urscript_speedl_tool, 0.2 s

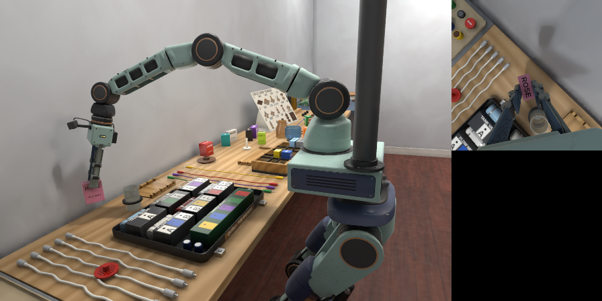R -455 334 923, -27 95 -15, -52 -1 86, 27. Base. Camera 1235, -2 28 96, 100 7 0

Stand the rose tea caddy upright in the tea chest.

speedl(in_tool([0.001, -0.133, -0.139, 0.04, -0.01, -0.16]), a=5)
rq_move(216)
set_base([0.000, 0.000, 0.00])
